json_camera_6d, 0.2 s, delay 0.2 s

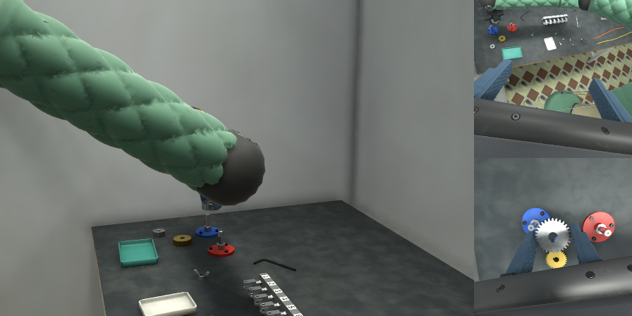R -66 109 1427, 22 91 36, 55 19 -82, 47. L -538 -347 1038, 68 74 3, -15 19 -97, 110. Camera 530, -1 -97 -23
{"right": {"position": [-0.066, 0.109, 1.427], "rotation": [0.808, -0.377, 0.453, 0.546, 0.188, -0.817], "gripper": 0.047}, "left": {"position": [-0.538, -0.347, 1.038], "rotation": [0.721, -0.651, -0.237, -0.152, 0.185, -0.971], "gripper": 0.110}}

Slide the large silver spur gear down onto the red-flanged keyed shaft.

{"right": {"position": [-0.054, 0.117, 1.394], "rotation": [0.620, -0.424, 0.660, 0.765, 0.141, -0.628], "gripper": 0.033}, "left": {"position": [-0.537, -0.347, 1.038], "rotation": [0.721, -0.651, -0.238, -0.152, 0.187, -0.971], "gripper": 0.110}}
